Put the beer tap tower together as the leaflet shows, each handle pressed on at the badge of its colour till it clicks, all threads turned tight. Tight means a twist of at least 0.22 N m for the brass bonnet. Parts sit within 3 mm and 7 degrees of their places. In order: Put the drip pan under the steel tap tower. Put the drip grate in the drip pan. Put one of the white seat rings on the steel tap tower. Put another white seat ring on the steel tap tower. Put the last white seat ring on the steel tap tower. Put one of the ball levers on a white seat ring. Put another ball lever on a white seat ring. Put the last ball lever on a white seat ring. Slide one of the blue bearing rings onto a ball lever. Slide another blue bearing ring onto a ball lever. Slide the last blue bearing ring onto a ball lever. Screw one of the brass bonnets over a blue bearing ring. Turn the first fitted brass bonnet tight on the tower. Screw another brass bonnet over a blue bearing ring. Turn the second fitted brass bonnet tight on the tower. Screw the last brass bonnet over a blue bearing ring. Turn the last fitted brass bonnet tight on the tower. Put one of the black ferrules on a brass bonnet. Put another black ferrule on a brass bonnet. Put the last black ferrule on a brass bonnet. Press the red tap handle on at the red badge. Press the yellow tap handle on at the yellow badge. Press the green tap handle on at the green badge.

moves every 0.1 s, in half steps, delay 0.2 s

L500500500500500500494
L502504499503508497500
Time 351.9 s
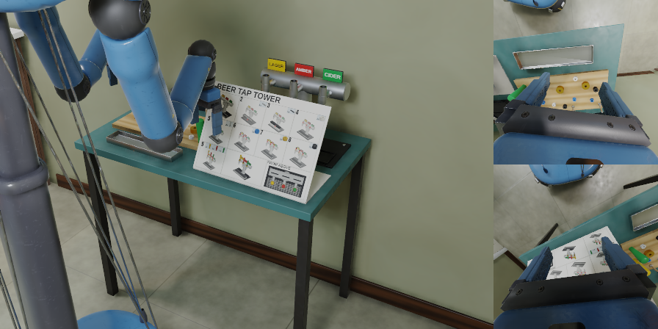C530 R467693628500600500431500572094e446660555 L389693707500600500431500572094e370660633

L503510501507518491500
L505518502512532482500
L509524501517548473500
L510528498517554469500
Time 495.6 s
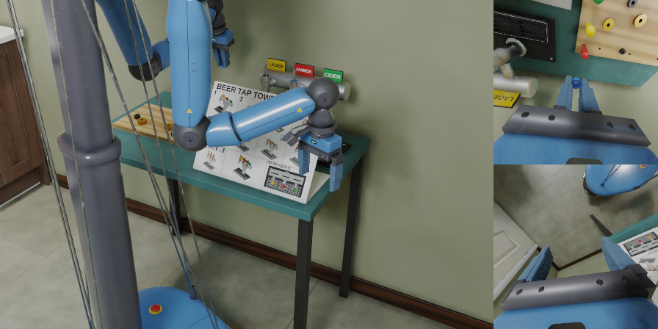C530 R543689547502600500435501576094e465655548 L480676720513596524414499551017e421651651

L597470448487498500500
L591478448488500499500
L574484456488500499500
L555490466488500499500
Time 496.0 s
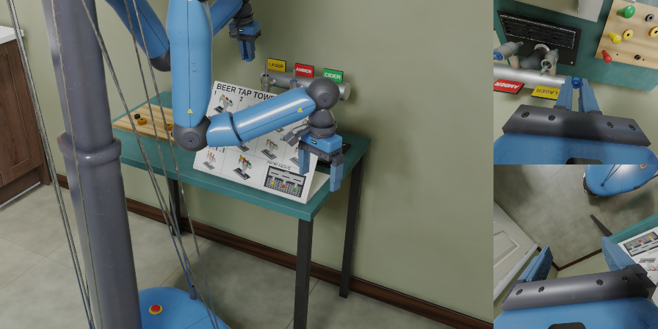C530 R543690547502600500435501576094e465655548 L502667708511598515413502549017e436645656

L537496480491500500500
L522500487494500501500
L511502495
L504502498498500501500
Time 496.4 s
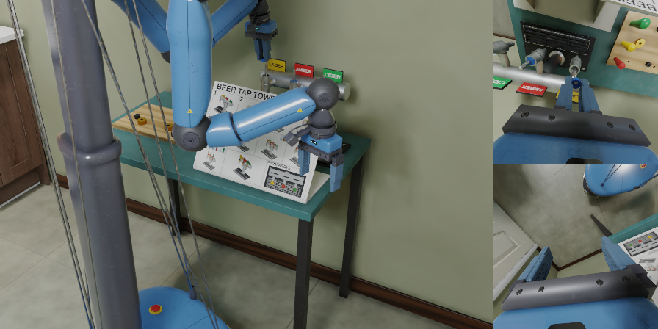C530 R543690547502600500435501576094e465655548 L513665702511599508413506549017e445641658

hold
L500500500
hold
hold
L501506502497500504500
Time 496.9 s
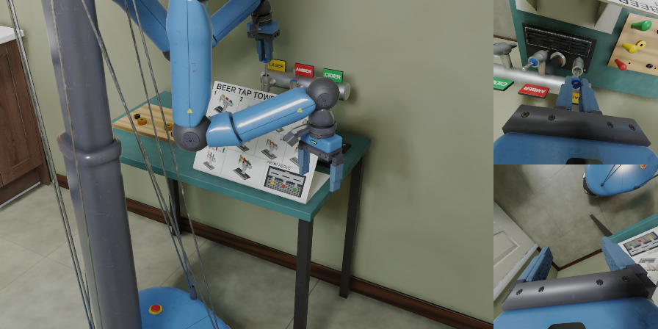C530 R543689547502600500435501576094e465655548 L514666701510599507413506549017e446640658

L501514502496500506500
L501516502495502507500
L501516502495502507500
L498510501498500505500
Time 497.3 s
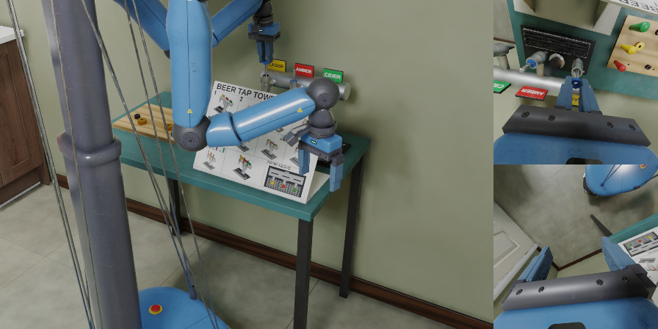C530 R543689547502600500435501576094e465655548 L514668701507600505413504549017e447639659

L498502501
L500498500500500500500
L500498500
L500502500
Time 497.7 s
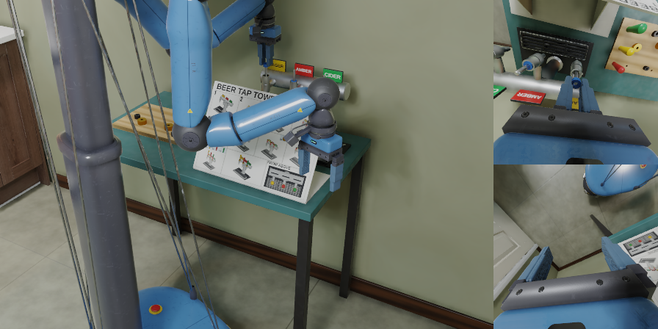C530 R543690547502600500435501576094e465655548 L514670702504600503413502549017e448638659

L500514500503500501500
L501526502505500502500
L501532502511500499500
L500530500513500494500
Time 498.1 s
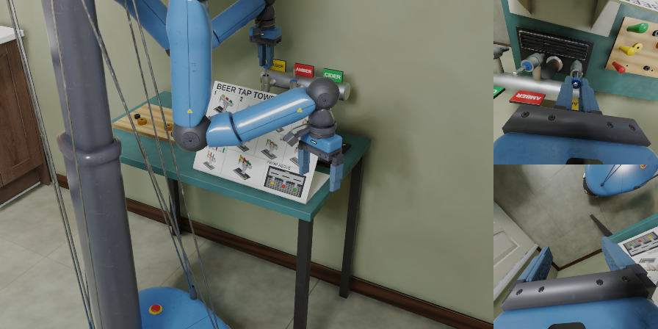C530 R543689547502600500435501576094e465655548 L514671702504600503413502549017e448638659

L499522498
L500512500504500498500
L500508500
hold
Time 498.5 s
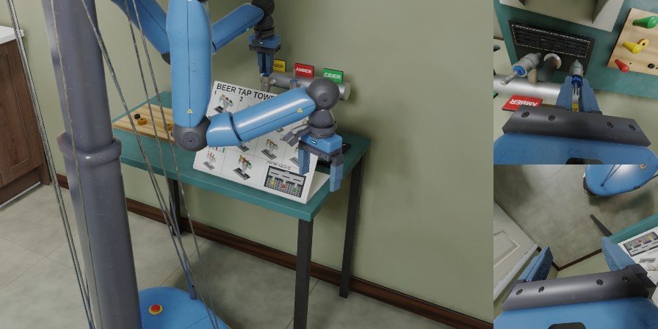C530 R543689547502600500435501576094e465655548 L514677702506599510413500549017e445641656

L499502498
L499502498498500501500
L498502496495500503500
L498502496489500505500
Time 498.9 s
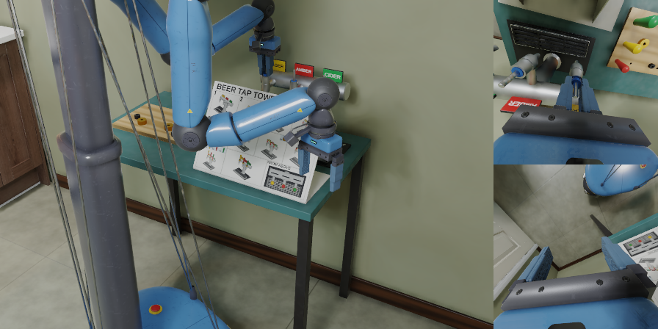C530 R543689547502600500435501576094e465655548 L514678702506599511413500549017e445641656

L499502498487500506500
L500502500487500506500
L501502502491500504500
L501500502495500503500
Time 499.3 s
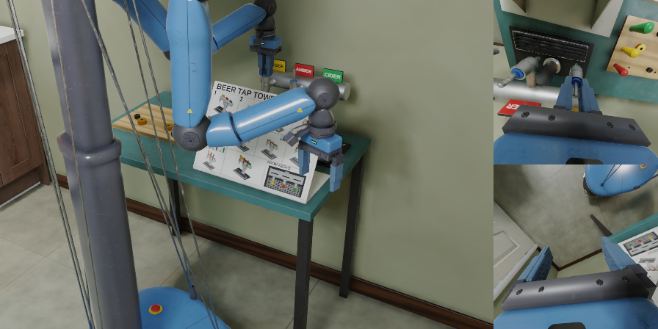C530 R543689547502600500435501576094e465655548 L514679701503600505413500549017e447640658

hold
hold
hold
L498500501500500500511
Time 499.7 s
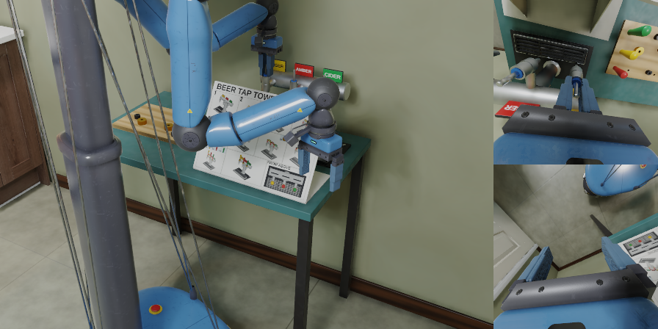C530 R543689547502600500435501576094e465655548 L514679702500600500413500549017e448638660

hold
hold
hold
hold
hold
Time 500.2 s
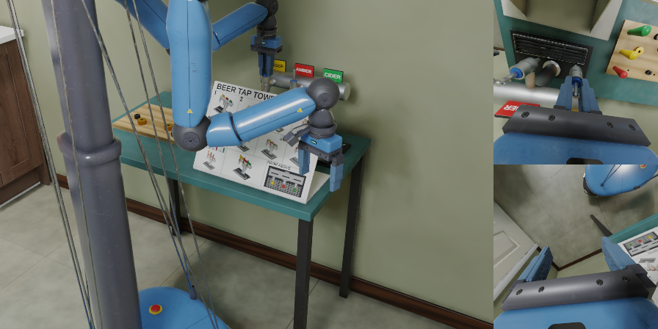C530 R543689547502600500435501576094e465655548 L514679702500600500413500549018e448638660

hold
hold
L499482498504500498500
L497464499504502496520
L495450498509504491500
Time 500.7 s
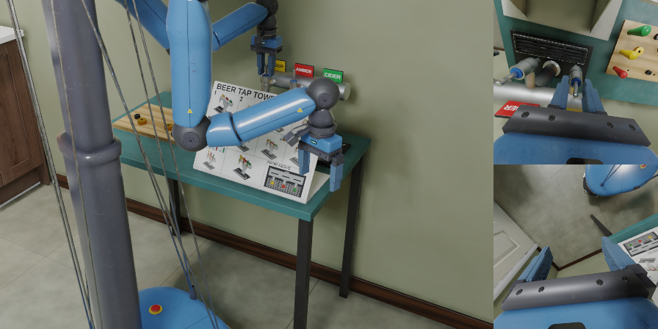C530 R543689547502600500435501576094e465655548 L514679702500600500413500549028e448638660

L487446497513506487500
L473456500515510486500
L457472503514514488500
L441492507513518494500
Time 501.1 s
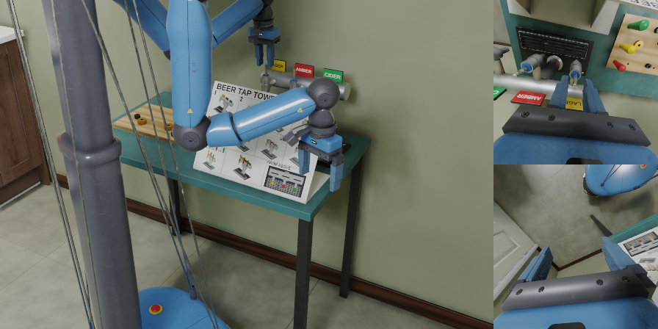C530 R543690547502600500435501576094e466655548 L513669701507600507415503552038e446640658

L428512511509522500500
L417536517502526504500
L410556520497528508500
L410570520494526510500
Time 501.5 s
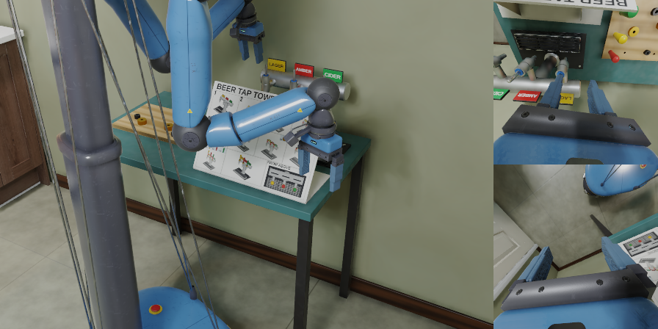C530 R543690547502600500435501576094e466655548 L503666702514598514421502561048e435647653

L412576521492526511500
L415582522494526510500
L418584523495524509500
L419586522495522509500
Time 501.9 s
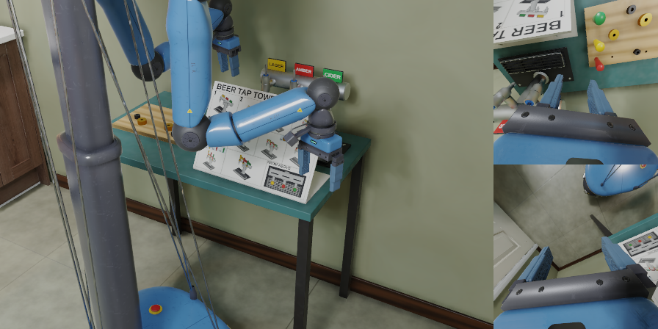C530 R543689547502600500435501576094e466655548 L481681707510599508437501578048e422651650

L422588523495522509500
L425590524495522509500
L432592525497520508500
L446590522498516505500
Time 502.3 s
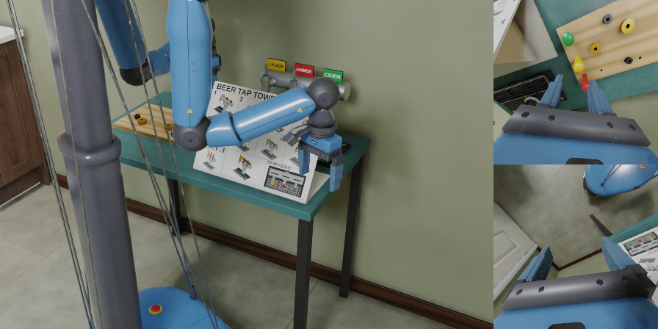C530 R543689547502600500435501576094e466655548 L463701712505600502452500588048e415653647

L462584519500510504500
L477570516501506502500
L486554512501504502500
L495538507
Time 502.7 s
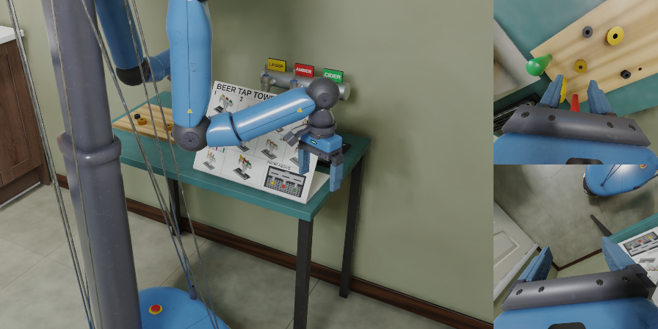C530 R543689547502600500435501576094e465655548 L451721717501600499463501593048e413653648

L499524503
L498512501502500499500
L498506501
L500502500
